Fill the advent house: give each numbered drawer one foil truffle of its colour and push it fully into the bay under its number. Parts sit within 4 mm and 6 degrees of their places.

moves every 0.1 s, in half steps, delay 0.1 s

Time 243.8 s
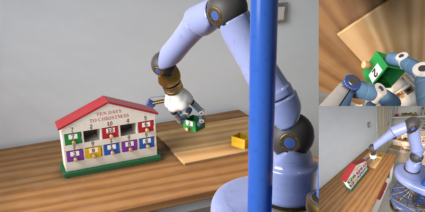C519 R514639608527589537553455572048t500529602i531515648m469515648e537539534

R421492419501456498500
R412498435498458499500
R404502444498460499500
R403502453500460500500
R402502457500460500500
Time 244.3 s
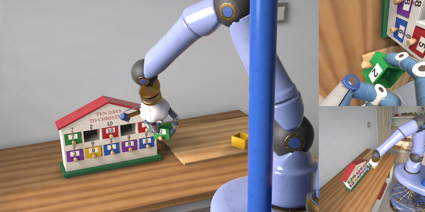C519 R490638589511588546520453586049t500529602i531515648m469515648e541536524

R402502460499460502500
R402504460499460502500
R404502461499460502500
R404502461499462502500
R407502466499464502500
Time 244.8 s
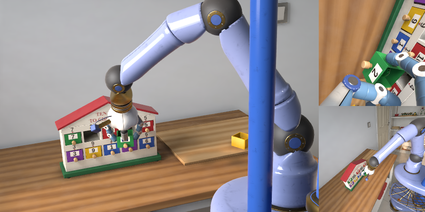C519 R463639578494589546488454588049t500529602i531515648m469515648e532540523

R422502483500470503500
R438502502500476503500
R457500520502486501500
R474500528500494500500
R488500519
